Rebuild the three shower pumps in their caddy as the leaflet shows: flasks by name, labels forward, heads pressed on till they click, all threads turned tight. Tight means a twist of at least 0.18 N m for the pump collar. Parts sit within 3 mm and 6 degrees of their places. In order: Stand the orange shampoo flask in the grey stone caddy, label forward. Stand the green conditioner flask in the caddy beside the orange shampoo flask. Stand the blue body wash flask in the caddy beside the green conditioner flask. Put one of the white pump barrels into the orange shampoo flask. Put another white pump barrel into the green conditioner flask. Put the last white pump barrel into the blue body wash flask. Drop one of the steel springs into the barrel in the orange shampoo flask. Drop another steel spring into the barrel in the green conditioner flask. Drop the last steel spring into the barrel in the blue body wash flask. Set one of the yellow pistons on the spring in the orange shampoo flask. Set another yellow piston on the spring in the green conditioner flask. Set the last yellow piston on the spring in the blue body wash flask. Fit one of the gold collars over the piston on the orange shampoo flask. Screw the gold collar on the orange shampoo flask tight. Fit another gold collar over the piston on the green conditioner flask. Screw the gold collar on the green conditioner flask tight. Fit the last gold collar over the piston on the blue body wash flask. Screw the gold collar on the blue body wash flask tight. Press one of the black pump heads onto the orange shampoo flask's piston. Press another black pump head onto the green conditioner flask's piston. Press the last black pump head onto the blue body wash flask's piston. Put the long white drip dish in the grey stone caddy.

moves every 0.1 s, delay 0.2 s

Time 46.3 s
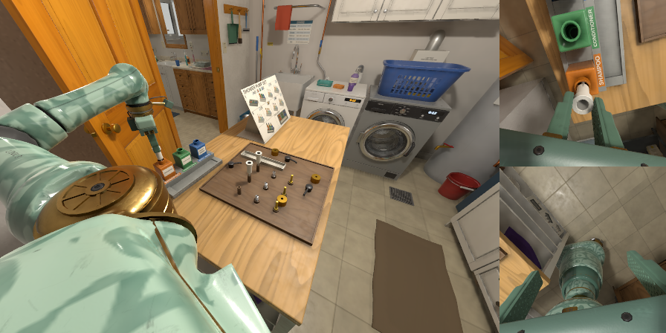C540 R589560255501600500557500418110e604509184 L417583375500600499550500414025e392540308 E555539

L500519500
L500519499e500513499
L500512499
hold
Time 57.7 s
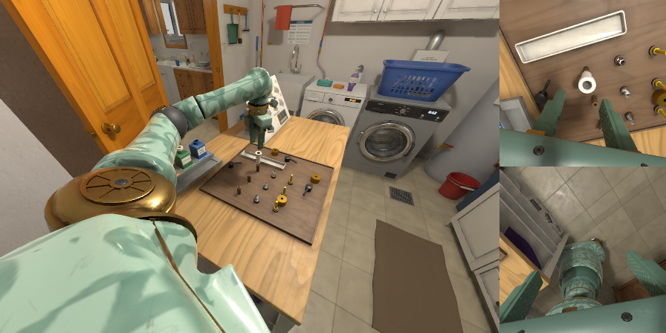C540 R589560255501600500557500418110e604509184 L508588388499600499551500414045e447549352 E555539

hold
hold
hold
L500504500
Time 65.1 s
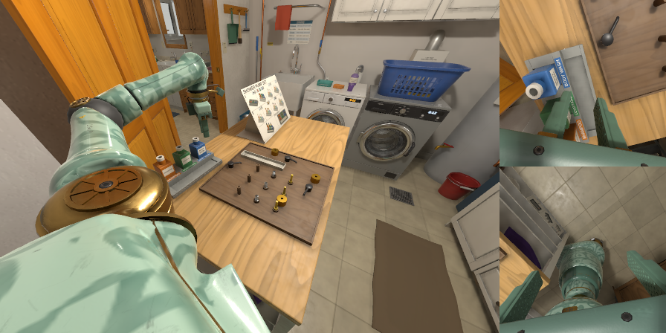C540 R589560255501600500557500418110e603509184 L459579393500600501544501410031e414539337 E555539

L541514461499504499500
L540517461499504500500
L540517461499505499500
L540519461499505499500
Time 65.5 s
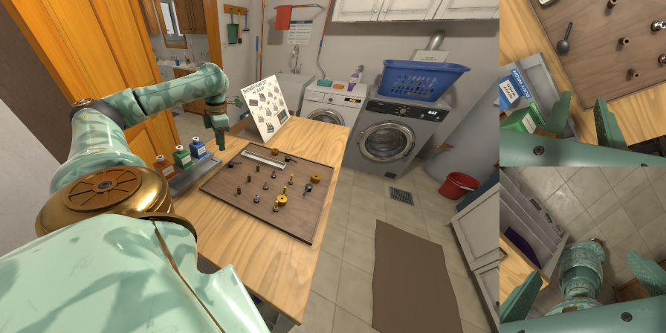C540 R589560255501600500557500418110e603509184 L476584377500600501538501407031e415540338 E555539

L539520462499505499500
L538523463499504500500
L536526465499504500500
L532530469500504499500
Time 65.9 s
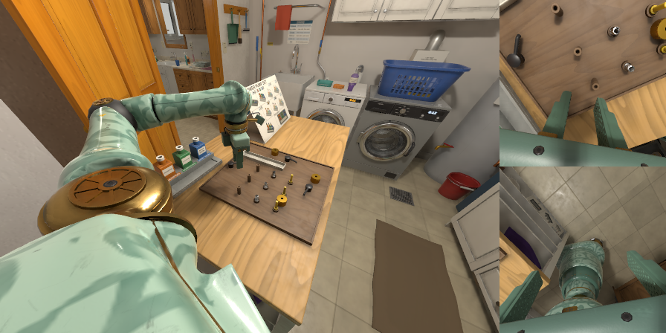C540 R589560255501600500557500418110e603509184 L492591361500600501532501405031e422541343 E555539

L526532474500503499500
L516527484500502499500
L507519492
L501510498
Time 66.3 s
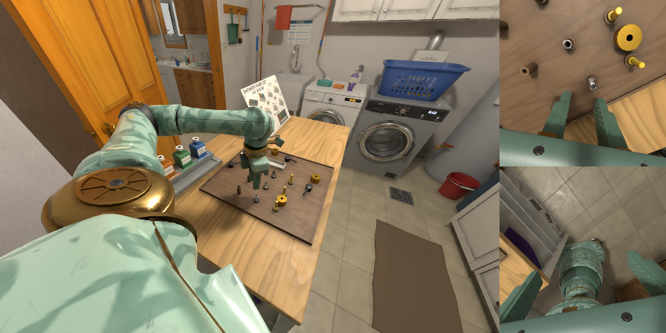C540 R589560255501600500557500418110e603509184 L505603348500600500527500404031e433545348 E555539

L500503499
hold
hold
hold
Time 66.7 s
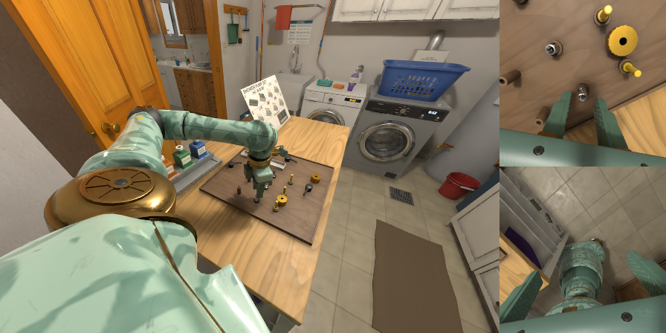C540 R589560255501600500557500418110e603509184 L507609346500600500526500403031e435547349 E555539

L499505500
L498511500
L498515500
L499514499e503498501
L499508499e503497501
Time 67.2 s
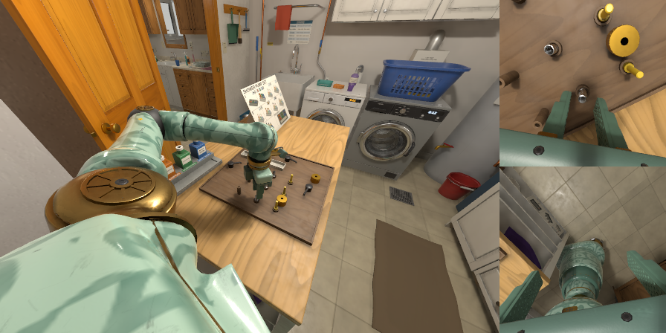C540 R589560255501600500557500418110e603509184 L507611346500600500526500404031e435548349 E555539

L500502500500500500500
hold
L500499500500500500480
hold
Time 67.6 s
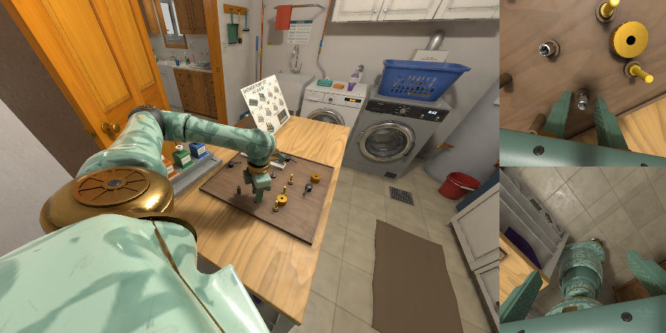C540 R589560255501600500557500418110e603509184 L507615346500600500526500403031e435547349 E555539

hold
L500500500500500500497
hold
hold
hold
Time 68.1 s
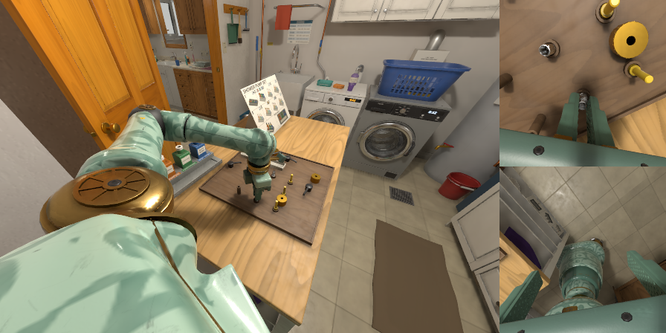C540 R589560255501600500557500418110e603509184 L507615346500600500526500403011e435547349 E555539

hold
L499486500
L498472501
L491462507
L483460514
L474462521
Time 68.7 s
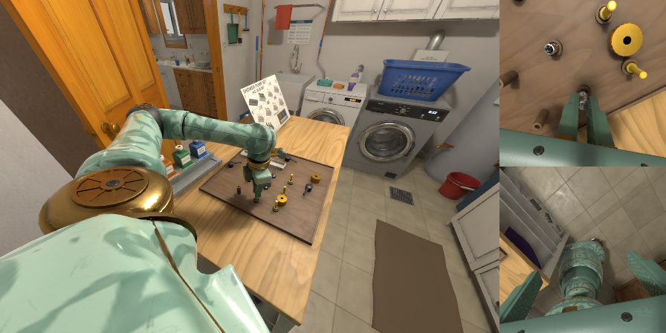C540 R589560255501600500557500418110e603509184 L506609346500600500526500403011e434546349 E555539

L467467525
L460471527
L457474528
L454477527
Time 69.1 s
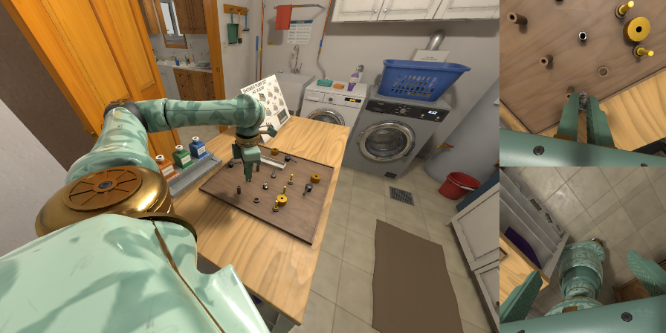C540 R589560255501600500557500418110e603509184 L497594354500600500526500403011e424542344 E555539

L452479525
L450481522
L449483519
L448484517
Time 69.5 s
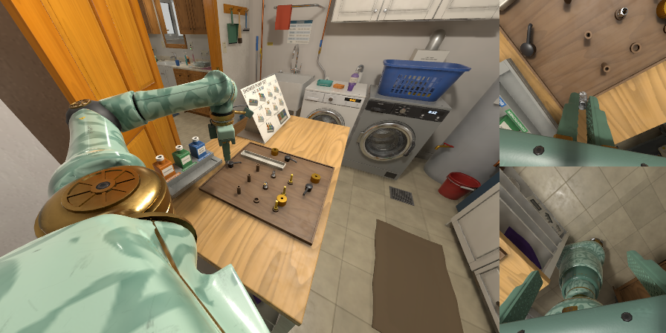C540 R589560255501600500557500418110e603509184 L478584365501600500526500403011e412540335 E555539

L447485514499500501500
L445486511
L445489508e483502478
L444492504e484505478
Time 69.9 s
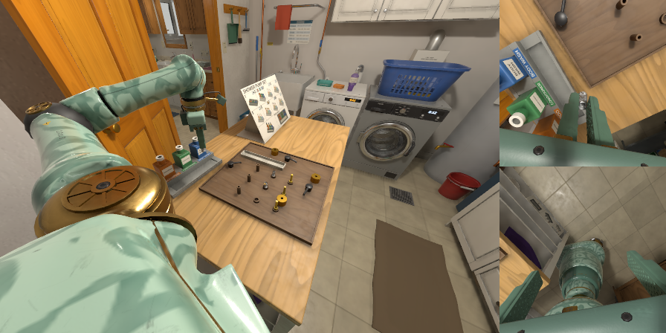C540 R589560255501600500557500418110e603509184 L457577373501600500526500403011e403538326 E555539

L444496502e484505476
L446503499e486507477
L451509497e488512478
L465516497e492516484
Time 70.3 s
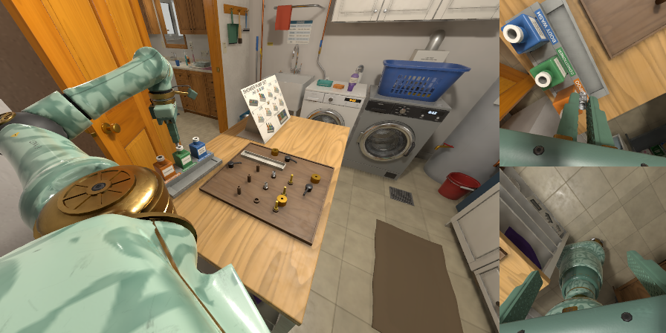C540 R589560255501600500557500418110e604509184 L434574376501600500526500403011e397540317 E555539

L479519497
L491516498
L497510499
hold
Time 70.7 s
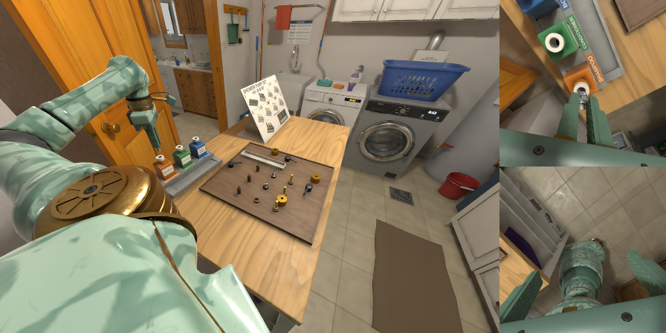C540 R589560255501600500557500418110e603509184 L419579375500600500526500403011e393545310 E555539

L500501500
hold
hold
L500502500
L499505499
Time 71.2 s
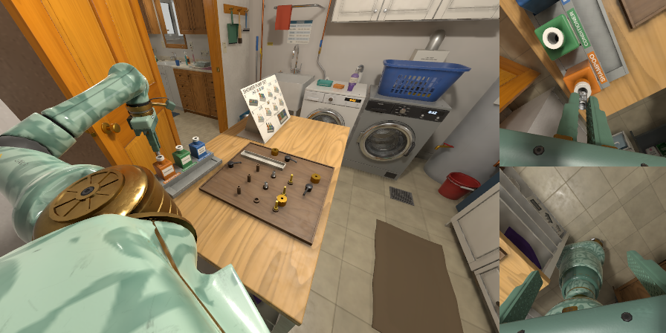C540 R589560255501600500557500418110e603509184 L418582375500600500526500403011e393546309 E555539

L499507499
L499507500
L500509500
L500510500
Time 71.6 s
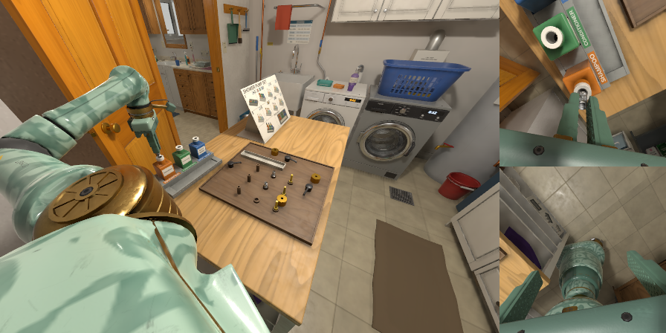C540 R589560255501600500557500418110e603509184 L417584374500600500526500403011e392547309 E555539

L500510499e500509498
L500509499e501510500
L500506499
L500502500
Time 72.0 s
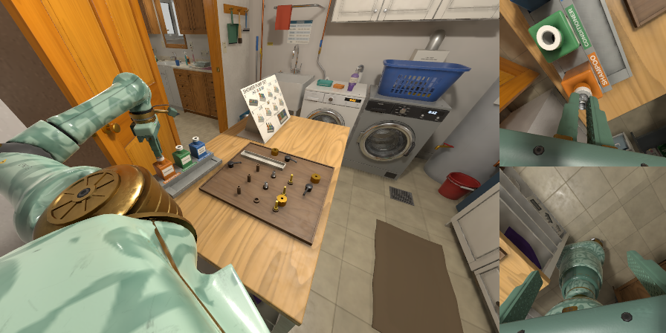C540 R589560255501600500557500418110e603509184 L418588375500600500526500403011e392550308 E555539

hold
hold
L500499500500500500514
hold
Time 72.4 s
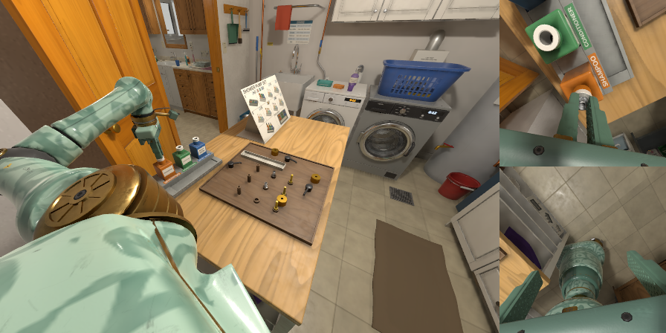C540 R589560255501600500557500418110e603509184 L418590375500600500526500403011e393552308 E555539

hold
hold
L500498499
L501488499
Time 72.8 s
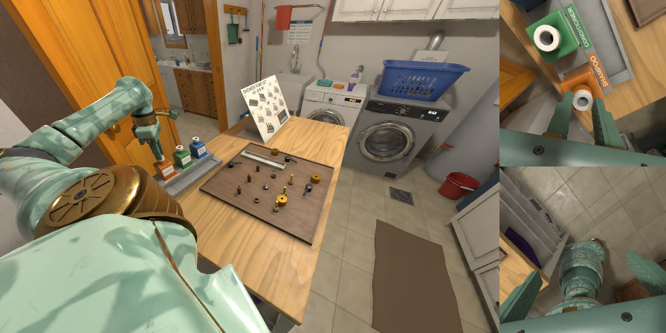C540 R589560255501600500557500418110e603509184 L418590375500600500526500403025e393552308 E555539

L504478499
L514474498
L526476497500500500506
L538482496e506486513
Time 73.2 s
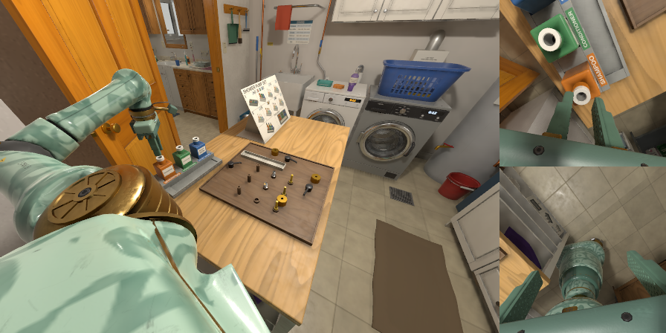C540 R589560255501600500557500418110e604509184 L419584374500600500526500403025e393549309 E555539

L547490495e508490516
L552497494e511494520
L553502493
L554505493
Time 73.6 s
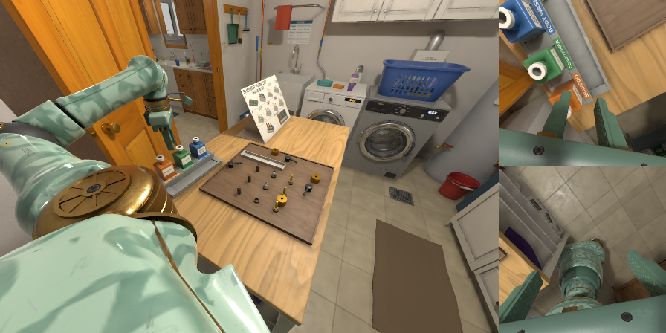C540 R589560255501600500557500418110e603509184 L436578372500600500526500403031e395542314 E555539

L554507494
L554509494
L553510494
L553511493
